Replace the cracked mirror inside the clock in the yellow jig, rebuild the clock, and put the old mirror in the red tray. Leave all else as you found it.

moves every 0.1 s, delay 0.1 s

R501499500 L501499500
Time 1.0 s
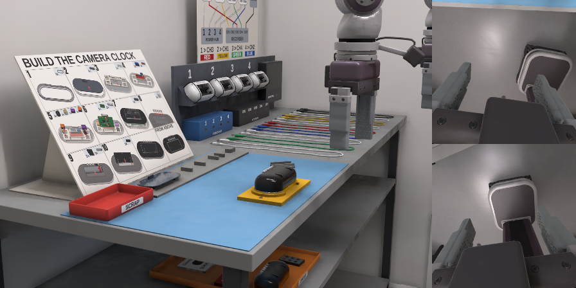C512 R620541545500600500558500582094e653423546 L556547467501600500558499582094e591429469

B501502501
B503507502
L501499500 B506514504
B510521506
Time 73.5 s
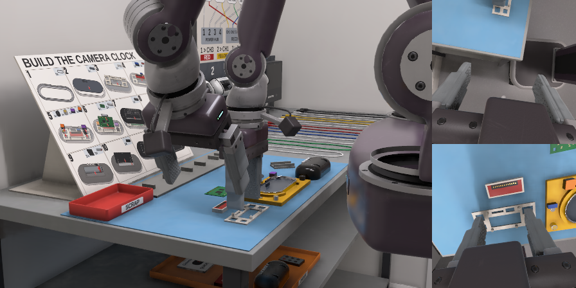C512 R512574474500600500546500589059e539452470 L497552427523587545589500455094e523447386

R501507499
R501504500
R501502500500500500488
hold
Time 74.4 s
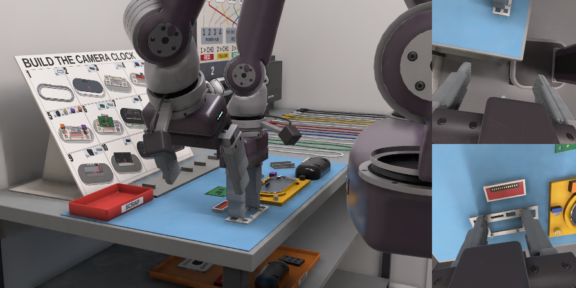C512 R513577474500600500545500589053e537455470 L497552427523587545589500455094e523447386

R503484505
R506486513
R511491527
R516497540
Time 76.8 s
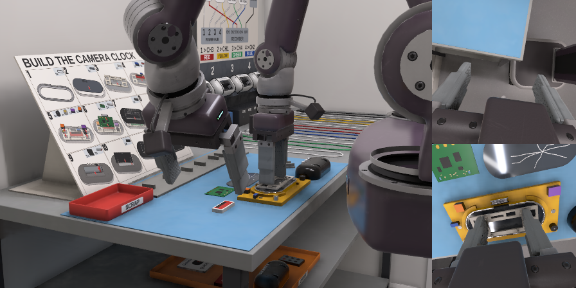C512 R529572508500600500546500589053e549451491 L497552427523587545589500455094e523447386

R501501500
hold
hold
R501501499
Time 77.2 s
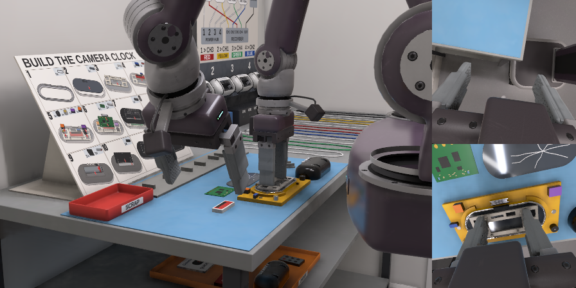C512 R529573508500600500546500589053e549452491 L497552427523587545589500455094e523447386

R501503499
R501503500
R500502500499501500514
R501501500500501500505
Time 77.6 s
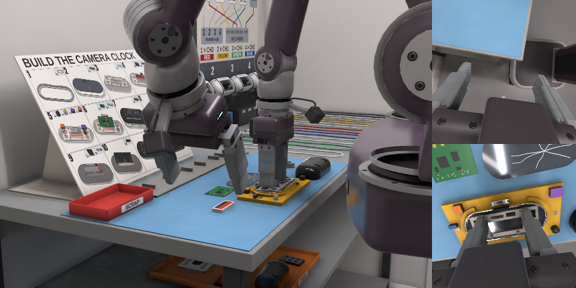C512 R529574508500600500546500589053e548453492 L497552427523587545589500455094e523447386

R501499500500500500500
R500493499500499500500
R500487498500498500500
R499489495500490500500
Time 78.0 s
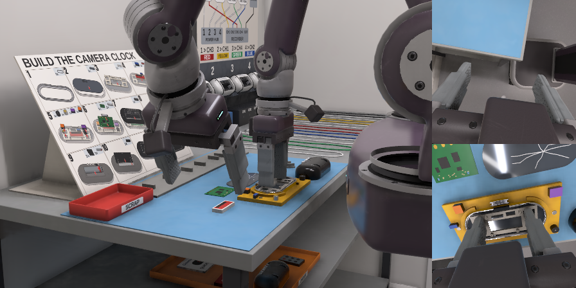C512 R528573508500600500546500589058e549452492 L497552427523587545589500455094e523447386

R497493491500480500460
R493497486500468500460
R491498482500458501486
R490499479500452501500
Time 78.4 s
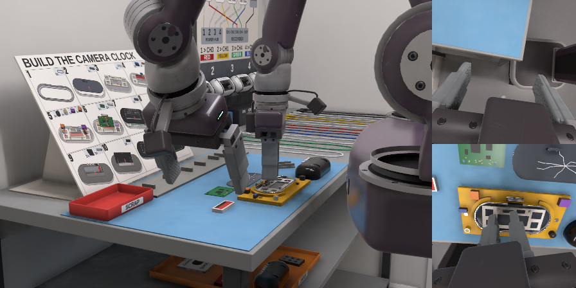C512 R526570504501600500512500599018e549450488 L497552427523587545589500455094e523447386

R490499479500450500500
R490499478500449500500
R489499479500450500500
R491499481499456501500
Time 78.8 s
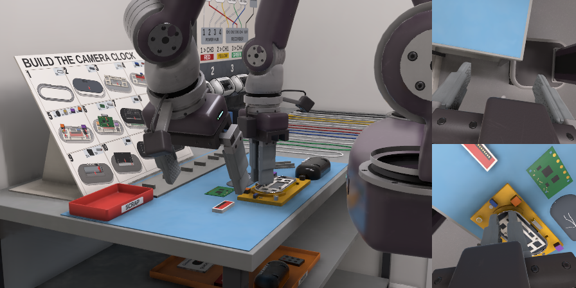C512 R522570495501600500442500581014e546450483 L497552427523587545589500455094e523447386

R493500484499463501500
R496501490500476501500
R498503495500488500500
R500502498500496500500
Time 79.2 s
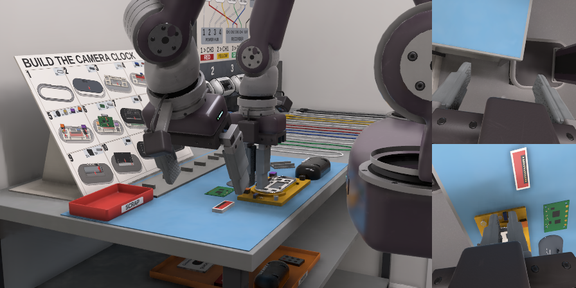C512 R519571489500600500411500547014e544450479 L497552427523587545589500455094e523447386

hold
R501499499
hold
R501500500500500500495
R501503500
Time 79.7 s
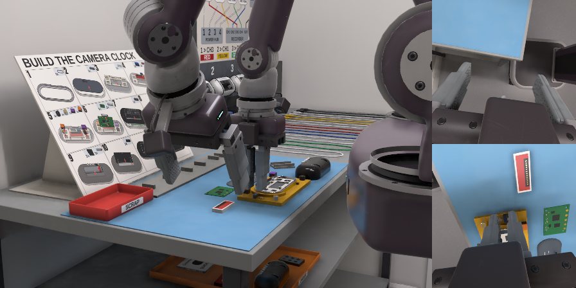C512 R518571489500600500411500545014e544450479 L497552427523587545589500455094e523447386

R501505500
R501506500
R501506500
R500504500
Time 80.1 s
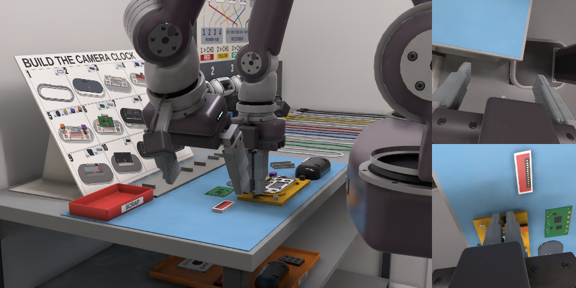C512 R518573489500600500411500545009e542452479 L497552427523587545589500455094e523447386

hold
R501500500
R501500500500500500491
hold
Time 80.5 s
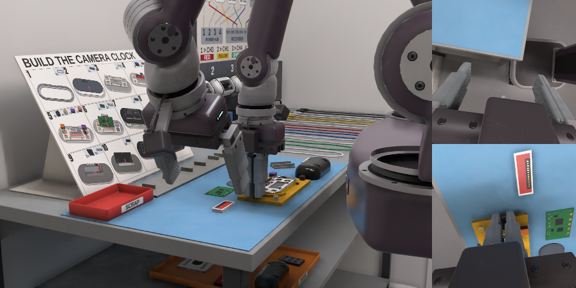C512 R518575489500600500411500545009e541453480 L497552427523587545589500455094e523447386

hold
hold
R501498500
R501494500
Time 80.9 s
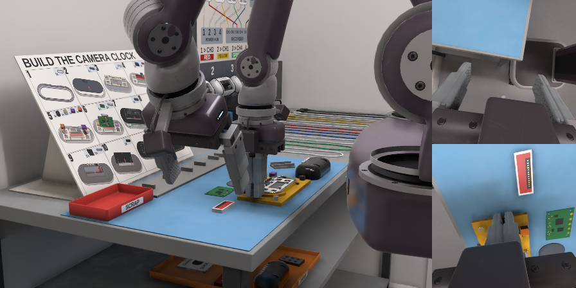C512 R518575489500600500411500545005e541453480 L497552427523587545589500455094e523447386

R502489501
R504489508500500498500
R508492517500501495500
R513496529501501492500
